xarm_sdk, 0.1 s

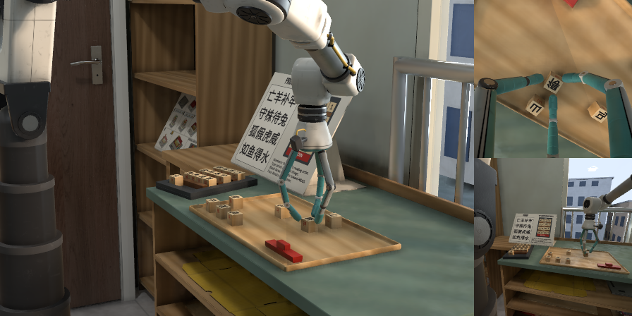R 505 -331 818, 0 0 -100, -1 100 0, 36, tips 0 -24 199, 21 12 199, -21 12 199. Base. Camera -399 -1489 1267, 52 83 -22, 85 -53 0
arm.set_servo_cartesian([505.2, -331.0, 817.9, -179.8, 0.0, -179.6])
arm.set_gripper_position(173)
arm.move_thumb(0.0, -24.4, 199.2)
arm.move_index(21.2, 11.9, 199.3)
arm.move_middle(-20.7, 12.1, 199.5)
base.move(0.0, 0.0, 0.0)

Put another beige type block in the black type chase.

arm.set_servo_cartesian([505.1, -330.8, 811.6, -179.8, 0.1, -179.6])
arm.set_gripper_position(141)
arm.move_thumb(0.0, -20.6, 199.2)
arm.move_index(17.3, 10.0, 199.3)
arm.move_middle(-16.8, 9.6, 199.5)
base.move(0.0, 0.1, 0.0)
